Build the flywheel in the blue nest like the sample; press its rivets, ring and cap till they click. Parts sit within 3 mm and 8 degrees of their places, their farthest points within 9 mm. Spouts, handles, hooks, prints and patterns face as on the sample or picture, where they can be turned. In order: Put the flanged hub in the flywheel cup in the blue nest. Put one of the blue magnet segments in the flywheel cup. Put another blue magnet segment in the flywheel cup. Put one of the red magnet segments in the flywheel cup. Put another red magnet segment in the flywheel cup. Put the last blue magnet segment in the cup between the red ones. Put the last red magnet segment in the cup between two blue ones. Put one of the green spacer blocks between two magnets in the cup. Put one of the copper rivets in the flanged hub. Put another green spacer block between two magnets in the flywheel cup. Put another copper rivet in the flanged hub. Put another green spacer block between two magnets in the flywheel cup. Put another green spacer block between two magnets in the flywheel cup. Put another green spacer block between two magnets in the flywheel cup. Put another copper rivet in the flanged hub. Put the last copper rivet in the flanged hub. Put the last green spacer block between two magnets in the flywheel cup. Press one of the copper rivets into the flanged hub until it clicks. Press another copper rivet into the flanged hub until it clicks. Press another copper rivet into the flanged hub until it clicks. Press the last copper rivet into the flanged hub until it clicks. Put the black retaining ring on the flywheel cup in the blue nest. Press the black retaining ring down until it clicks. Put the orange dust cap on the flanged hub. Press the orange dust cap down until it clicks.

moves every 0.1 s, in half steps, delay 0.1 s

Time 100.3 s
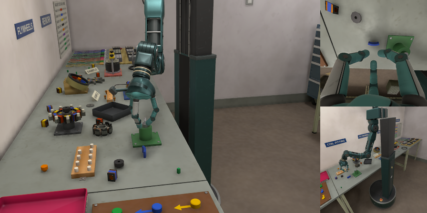C520 R483606493499600500532500595025t500479652i518510652m482510652e493570572

R499574498499504498500
R500568500
R499546498500502500500
R500522500
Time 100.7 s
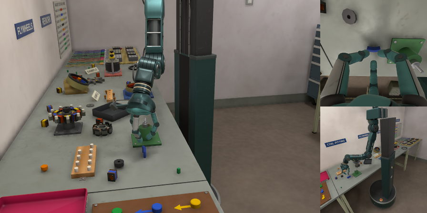C520 R483619493500600500534500594025t500479652i518510652m482510652e493571575

R500508500
hold
hold
hold
R500514500
